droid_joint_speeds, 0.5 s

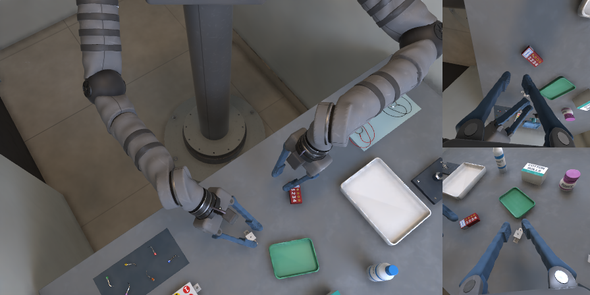R joints 46 5 -46 68 -139 68 -53, 656 122 841, 27 69 -67, 93 -37 0, 26. L joints 56 50 -62 108 -137 98 -32, 519 203 872, 12 -24 -96, 80 59 -4, 28. Camera 804 51 1714, -40 -1 -92, -1 100 -1

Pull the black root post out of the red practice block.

[0.00, 0.00, 0.00, -0.01, 0.00, 0.00, 0.00, 0.79, 0.15, 0.10, -0.27, 0.17, -0.15, -0.13, -1.01, 0.71]
